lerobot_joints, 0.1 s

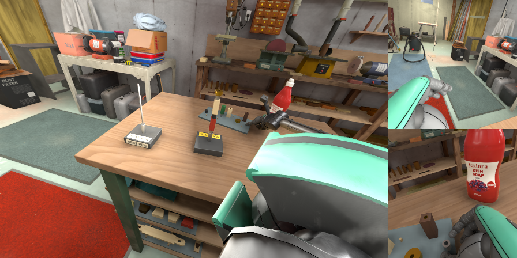R joints 104 130 -108 95 41 -34 114, 248 -804 938, 68 -18 -71, -26 -96 -1, 14, tips 15 27 124, 15 67 125, 6 44 74, -10 40 66, -21 39 59. L joints 86 47 -42 134 55 -91 108, 448 54 1235, 38 -65 -66, -91 -38 -15, 96, tips 15 12 123, 21 -106 124, 4 -106 125, -13 -107 122, -28 -104 102. Torso joints 249. Base. Head -52 30. Camera 109 -71 1320, 47 -68 -56, -78 -62 9
{"right_j1.pos": 104.4, "right_j2.pos": 129.9, "right_j3.pos": -108.0, "right_j4.pos": 94.9, "right_j5.pos": 40.7, "right_j6.pos": -34.3, "right_j7.pos": 114.3, "right_grip.pos": 14, "right_thumb_x.pos": 15.3, "right_thumb_y.pos": 26.6, "right_thumb_z.pos": 124.1, "right_index_x.pos": 15.2, "right_index_y.pos": 67.1, "right_index_z.pos": 125.2, "right_middle_x.pos": 6.2, "right_middle_y.pos": 43.7, "right_middle_z.pos": 74.1, "right_ring_x.pos": -9.8, "right_ring_y.pos": 40.4, "right_ring_z.pos": 66.0, "right_little_x.pos": -21.3, "right_little_y.pos": 39.2, "right_little_z.pos": 59.5, "left_j1.pos": 85.8, "left_j2.pos": 46.6, "left_j3.pos": -42.0, "left_j4.pos": 134.5, "left_j5.pos": 55.3, "left_j6.pos": -91.1, "left_j7.pos": 108.3, "left_grip.pos": 100, "left_thumb_x.pos": 15.1, "left_thumb_y.pos": 12.0, "left_thumb_z.pos": 123.1, "left_index_x.pos": 21.1, "left_index_y.pos": -105.6, "left_index_z.pos": 124.2, "left_middle_x.pos": 4.0, "left_middle_y.pos": -106.2, "left_middle_z.pos": 125.3, "left_ring_x.pos": -12.6, "left_ring_y.pos": -106.9, "left_ring_z.pos": 121.5, "left_little_x.pos": -28.1, "left_little_y.pos": -104.4, "left_little_z.pos": 102.2, "t1.pos": 248.7, "forward.pos": 0.0, "left.pos": 0.0, "turn_left.pos": 0.0, "pan.pos": -52.0, "tilt.pos": 29.9}

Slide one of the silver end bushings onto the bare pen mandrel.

{"right_j1.pos": 104.6, "right_j2.pos": 129.7, "right_j3.pos": -108.3, "right_j4.pos": 95.0, "right_j5.pos": 40.3, "right_j6.pos": -34.6, "right_j7.pos": 114.7, "right_grip.pos": 14, "right_thumb_x.pos": 14.7, "right_thumb_y.pos": 26.4, "right_thumb_z.pos": 124.1, "right_index_x.pos": 14.4, "right_index_y.pos": 67.3, "right_index_z.pos": 125.5, "right_middle_x.pos": 6.1, "right_middle_y.pos": 43.6, "right_middle_z.pos": 73.4, "right_ring_x.pos": -9.8, "right_ring_y.pos": 40.4, "right_ring_z.pos": 66.0, "right_little_x.pos": -21.1, "right_little_y.pos": 39.3, "right_little_z.pos": 59.5, "left_j1.pos": 85.9, "left_j2.pos": 46.5, "left_j3.pos": -42.1, "left_j4.pos": 134.4, "left_j5.pos": 55.2, "left_j6.pos": -91.2, "left_j7.pos": 108.3, "left_grip.pos": 100, "left_thumb_x.pos": 15.0, "left_thumb_y.pos": 12.0, "left_thumb_z.pos": 123.1, "left_index_x.pos": 21.1, "left_index_y.pos": -105.6, "left_index_z.pos": 124.2, "left_middle_x.pos": 4.0, "left_middle_y.pos": -106.2, "left_middle_z.pos": 125.3, "left_ring_x.pos": -12.6, "left_ring_y.pos": -106.9, "left_ring_z.pos": 121.5, "left_little_x.pos": -28.1, "left_little_y.pos": -104.4, "left_little_z.pos": 102.2, "t1.pos": 248.6, "forward.pos": 0.1, "left.pos": 0.3, "turn_left.pos": 0.0, "pan.pos": -51.9, "tilt.pos": 29.9}
